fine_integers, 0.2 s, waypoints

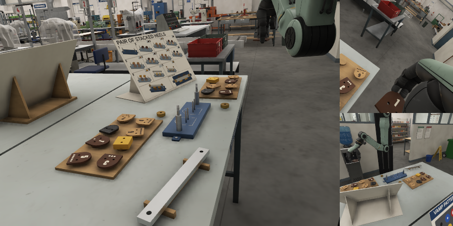R 347 -338 233, 1 0 -100, 38 -93 0, 57, tips 19 19 149, 31 94 150, 8 95 150, -13 52 68. Base. Camera -91 742 368, 63 -68 -38, -75 -65 -7
34748,-33779,23317,30812,6016,111,5692,1949,1867,14866,3070,9444,14993,751,9493,14980,-1337,5190,6790,0,0,0

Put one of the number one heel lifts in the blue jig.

34610,-33783,23380,30808,6012,81,4253,2052,3313,14682,2974,8694,14916,834,8691,14784,-1336,5199,6791,-36,-1,1073
